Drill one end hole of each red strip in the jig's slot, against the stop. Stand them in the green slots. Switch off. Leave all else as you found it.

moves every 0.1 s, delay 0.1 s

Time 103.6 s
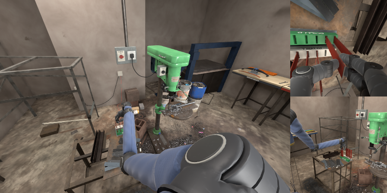C532 R430719470452587510418459460000t500491675i515510678m485510678e475664334 E455532

R500502499499499503500t500523488i500476487m500474485
hold
R500502498
hold
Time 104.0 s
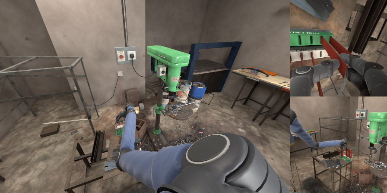C532 R430720470447585507421454460000t500492674i515510678m485511678e474663336 E455532

hold
hold
R500498499
Rt500522489i500475487m500472485
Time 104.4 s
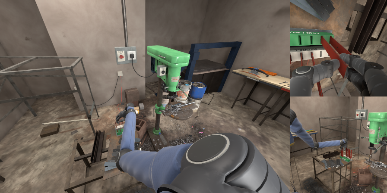C532 R430720470447585507421454460000t500492674i515510678m485511678e474663336 E455532

hold
hold
hold
R500497499
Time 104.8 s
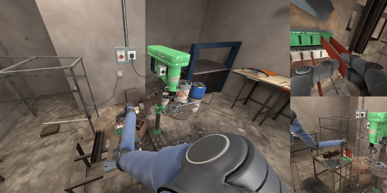C532 R430719470448585507421455460000t500491674i515510678m485511678e474663335 E455532

hold
hold
hold
R500498498t500518492i500479490m500477489
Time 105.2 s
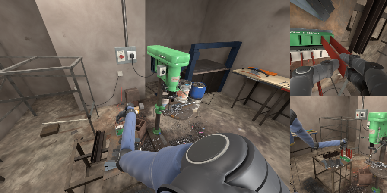C532 R430719470448585507420455460000t500491675i515510678m485511678e474663335 E455532

Rt500507497i500492496m500491496
Rt500499500i500501500m500501500
Rt500498500i500502500m500502500
R500498499500500500500t500497500i500502500m500502500
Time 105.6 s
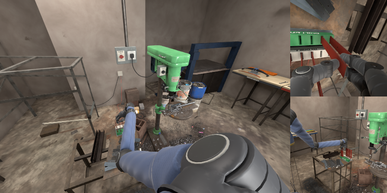C532 R430719470448585507421455460000t500490675i515512679m485513679e474663335 E455532

Rt500496500i500503499m500503499
Rt500493501i500505499m500504499
Rt500493501i500504499m500503499
Rt500496501i500502500
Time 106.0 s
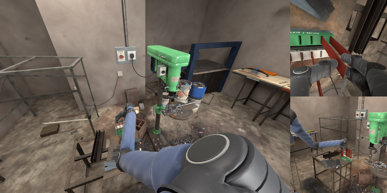C532 R430719470448585507420455460009t500484675i515516678m485516678e474663335 E455532

R501496499t500499501
R501492499t500500501
R501483499
R500474500501501498500
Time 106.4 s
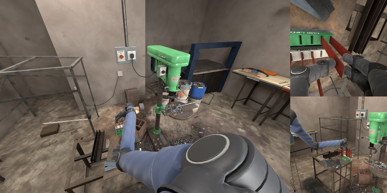C532 R430718470448585507421455460013t500482676i515517678m485517678e473663335 E455532

R500471502502502494500
R499474503503502490500
R500478506504503487500
R500483508505504485500
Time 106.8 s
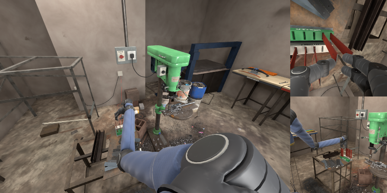C532 R430707472457590512415465461013t500482677i515517678m485517678e480666337 E455532

R500488510505504484500
R499492512505504485500
R499494513505504485500
R500495513505504484500
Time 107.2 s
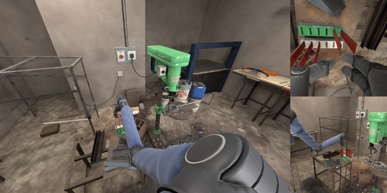C532 R430703477481596521407489464013t500482677i515517678m485517678e496666348 E455532

R500494514505504484500
R500494514505504485500
R499494514505504485500
R500495513505503485500
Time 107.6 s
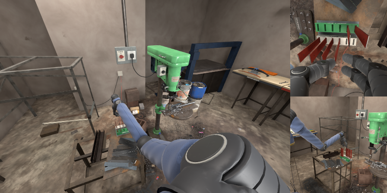C532 R430702483506596528406515471013t500482677i515517678m485517678e505657363 E455532

R500495511504502488500
R501496507503502491500
R501496503502502495500
hold
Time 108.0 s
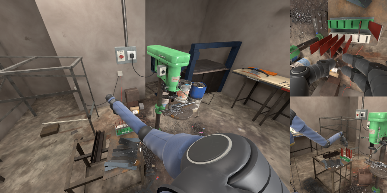C532 R431701488523591533409532475013t500482677i515517678m485517678e505649371 E455532

hold
hold
hold
hold
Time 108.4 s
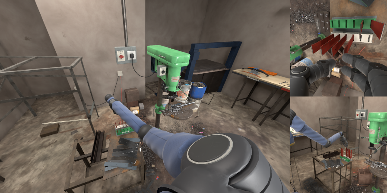C532 R431701488524591533409533476013t500482677i515517678m485517678e505649371 E455532

hold
R500498498
hold
hold
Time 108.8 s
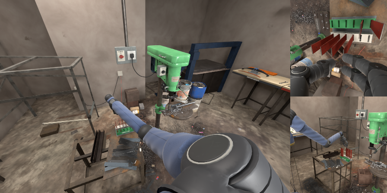C532 R431701488524591533409532476013t500482677i515517678m485517678e505649371 E455532

hold
hold
hold
hold
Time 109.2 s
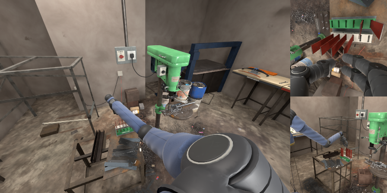C532 R431701488524591533409532476013t500482677i515517678m485517678e505649371 E455532

hold
R500503499
R500509499
R499515499500500499500
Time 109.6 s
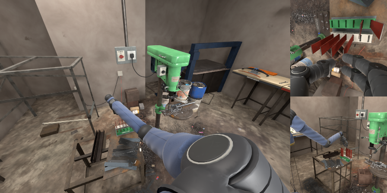C532 R431703488524591533408532476013t500482677i515517678m485517678e505649371 E455532

R499517500
R499519500
R500519499
R500518498
